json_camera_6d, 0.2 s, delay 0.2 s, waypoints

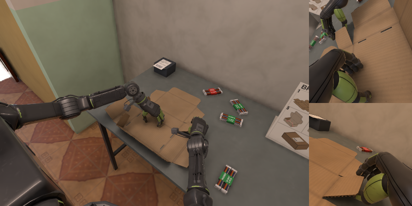R 190 120 919, -6 22 97, 47 -85 22, 30, tips 15 24 125, 21 69 126, 4 69 126, -12 70 122, -28 72 110. L -12 104 958, 1 71 70, -94 -22 25, 54, tips 14 -13 124, 21 -82 126, 4 -81 126, -13 -83 122, -28 -85 110. Base. Camera 759, 0 -72 -70
{"right": {"position": [0.190, 0.120, 0.919], "rotation": [-0.879, -0.474, 0.058, 0.474, -0.852, 0.222], "gripper": 0.030, "thumb": [0.015, 0.024, 0.125], "index": [0.021, 0.069, 0.126], "middle": [0.004, 0.069, 0.126], "ring": [-0.012, 0.070, 0.122], "little": [-0.028, 0.072, 0.110]}, "left": {"position": [-0.012, 0.104, 0.958], "rotation": [-0.331, 0.665, -0.670, -0.944, -0.223, 0.245], "gripper": 0.054, "thumb": [0.014, -0.013, 0.124], "index": [0.021, -0.082, 0.126], "middle": [0.004, -0.081, 0.126], "ring": [-0.013, -0.083, 0.122], "little": [-0.028, -0.085, 0.110]}, "base": [0.000, 0.000, 0.000]}

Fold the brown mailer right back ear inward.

{"right": {"position": [0.172, 0.086, 0.913], "rotation": [-0.886, -0.427, 0.182, 0.464, -0.838, 0.288], "gripper": 0.036, "thumb": [0.016, 0.020, 0.124], "index": [0.021, 0.072, 0.126], "middle": [0.004, 0.072, 0.126], "ring": [-0.012, 0.072, 0.122], "little": [-0.028, 0.074, 0.110]}, "left": {"position": [-0.016, 0.119, 0.971], "rotation": [-0.335, 0.659, -0.674, -0.942, -0.229, 0.244], "gripper": 0.039, "thumb": [0.014, -0.026, 0.123], "index": [0.020, -0.082, 0.125], "middle": [0.005, -0.079, 0.126], "ring": [-0.012, -0.083, 0.122], "little": [-0.028, -0.084, 0.110]}, "base": [0.000, 0.000, 0.001]}
